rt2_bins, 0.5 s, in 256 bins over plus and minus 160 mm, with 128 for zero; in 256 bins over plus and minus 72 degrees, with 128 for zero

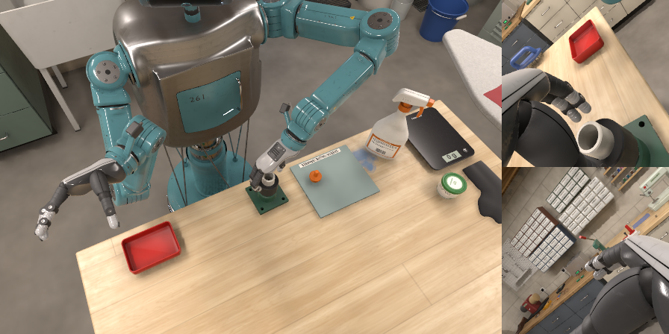R 495 -388 389, 94 -33 2, -33 -94 4, 96, tips 15 -12 123, 21 106 124, 4 106 125. L 428 35 115, 1 0 -100, -18 98 0, 69, tips 15 -4 124, 22 -88 126, 4 -88 126. Base. Camera 834 -241 963, -46 25 -85, 47 88 1

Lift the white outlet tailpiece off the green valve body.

0 128 128 128 128 128 128 0 128 128 128 128 128 128 128 128 128 128 128 128 128 128 128 137 128 117 128 127 140 128 128 141 128 128 128 128
